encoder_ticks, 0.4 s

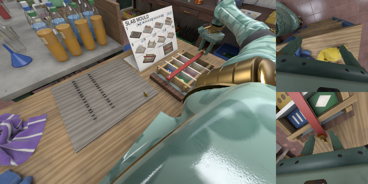R joints 136 102 -117 54 116 -115 -74, 229 -782 929, -2 0 -100, 91 -42 -2, 44. L joints 82 128 -72 117 135 -107 -10, 204 578 1013, 1 0 -100, 58 82 1, 110. Torso joints 284. Base. Head -48 54. Camera 137 -54 1310, 39 -44 -81, -74 -67 0
3600,3208,714,2658,3370,744,1204,44,2985,3500,1227,3382,3586,832,1935,110,284,0,0,2048,1503,2663

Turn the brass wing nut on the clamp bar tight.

3568,3206,729,2660,3375,757,1562,14,2985,3499,1226,3382,3585,833,1935,110,285,0,0,2048,1503,2663
